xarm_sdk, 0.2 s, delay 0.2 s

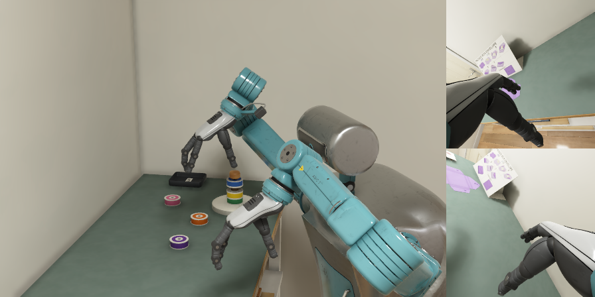R 427 -202 282, 0 0 -100, 100 0 0, 96, tips 15 -12 123, 21 106 124, 4 106 125. L 454 150 205, 0 0 -100, -100 0 0, 96, tips 15 12 123, 21 -106 124, 4 -106 125. Base. Camera 808 1217 773, -27 -92 -29, -96 28 -1
right.set_servo_cartesian([427.1, -201.7, 281.6, -180.0, 0.1, 90.0])
right.set_gripper_position(850)
right.move_thumb(15.0, -12.0, 123.1)
right.move_index(21.2, 105.6, 124.3)
right.move_middle(4.0, 106.3, 125.3)
left.set_servo_cartesian([453.6, 150.1, 204.6, 180.0, -0.1, -90.0])
left.set_gripper_position(850)
left.move_thumb(15.2, 12.0, 123.1)
left.move_index(21.2, -105.7, 124.2)
left.move_middle(4.1, -106.2, 125.3)
base.move(0.0, 0.0, 0.0)

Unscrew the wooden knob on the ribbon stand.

right.set_servo_cartesian([427.3, -211.0, 279.5, -180.0, 0.0, 91.5])
right.move_thumb(15.0, -10.0, 124.1)
right.move_index(21.2, 103.6, 125.3)
right.move_middle(4.0, 104.3, 125.3)
left.set_servo_cartesian([453.5, 149.6, 204.7, 180.0, 0.0, -90.0])
